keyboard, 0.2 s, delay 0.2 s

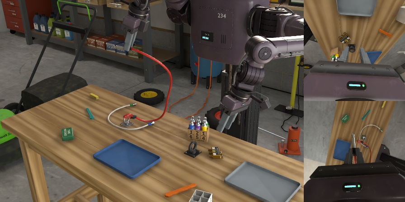R -103 400 1293, -32 94 13, 39 1 92, 11. L 210 630 1094, -34 94 9, -67 -17 -72, 34. Base. Camera 778, -2 43 90, 100 5 0

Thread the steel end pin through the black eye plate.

R> d6 r13 s7 q8 x11
